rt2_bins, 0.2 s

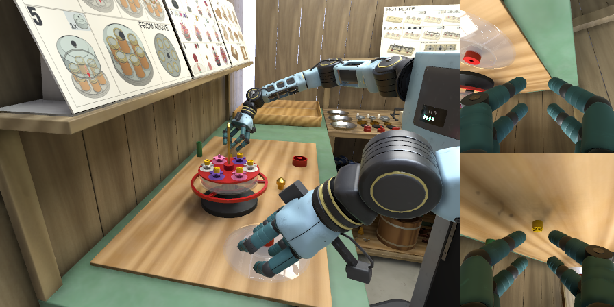R 481 -551 57, 55 38 -74, -57 82 0, 26, tips 18 -21 132, 19 21 132, -19 20 131, -19 -20 131. L 609 150 146, 43 -52 -74, 77 64 0, 24, tips 18 20 131, 19 -20 131, -19 -20 131, -19 21 131. Base. Camera 731 470 427, -22 -91 -36, -97 23 -1

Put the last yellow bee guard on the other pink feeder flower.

0 128 128 128 128 128 128 196 128 128 128 128 128 128 128 128 128 128 128 128 128 128 128 128 128 128 199 128 128 128 128 128 128 128 128 128 128 128 128 128 128 128
